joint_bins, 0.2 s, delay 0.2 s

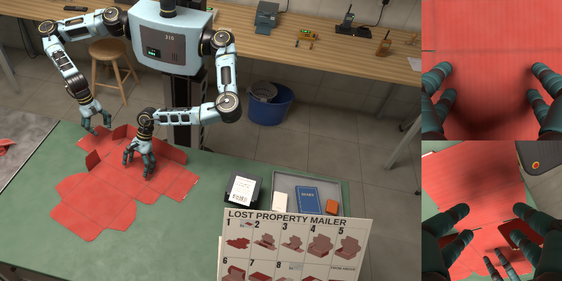R joints 66 67 -83 124 80 -68 -96, 389 -183 893, 5 27 -96, -88 47 9, 48, tips 18 -33 131, 19 32 131, -19 31 131, -19 -31 131. L joints 70 29 -97 103 45 -69 161, 486 38 845, 41 -10 -91, -23 -97 0, 90, tips 19 53 131, 19 -53 131, -19 -53 131, -19 53 131. Torso joints 717. Base. Camera 1155 528 1882, -65 -19 -74, -33 94 5

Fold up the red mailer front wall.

121 139 130 127 135 137 159 102 128 130 127 128 126 128 128 127 127 128 129 128 128 128 128 128 128 128 128 204 128 128 128 128 128 128 128 128 128 128 128 128 128 128 128 128
